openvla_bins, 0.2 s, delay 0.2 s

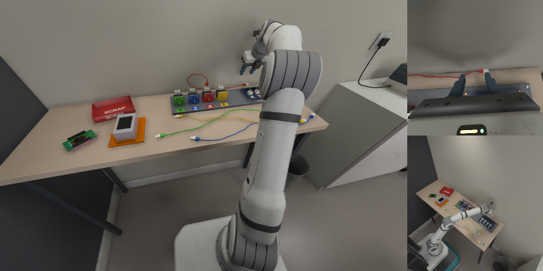R 223 -330 768, -13 25 96, 97 -16 17, 45. Base. Head -10 45. Camera 400, 0 -71 -71

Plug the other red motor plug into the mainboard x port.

130 130 134 128 128 128 105 128 128 128 128 128
